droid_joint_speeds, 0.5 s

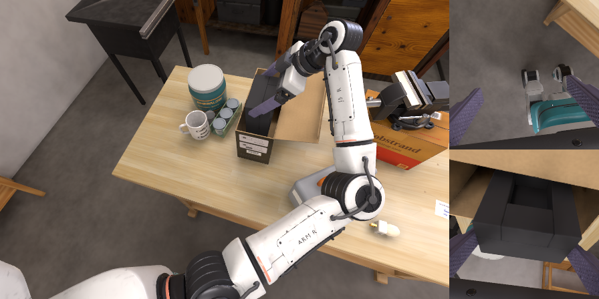R joints 132 89 -103 72 -69 98 -57, 428 -562 249, 44 38 -82, -72 69 -7, 125. L joints 144 35 -94 94 -42 112 -113, 325 158 388, 0 0 -100, 0 -100 0, 128. Torso joints 383. Camera 62 -317 748, 44 -13 -89, -44 -89 -9

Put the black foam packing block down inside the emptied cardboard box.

[-0.36, 0.10, -0.18, 0.01, 0.19, -0.37, -0.24, 0.14, 0.00, 0.00, 0.00, 0.00, 0.00, 0.00, 0.00, 0.00, 0.000]
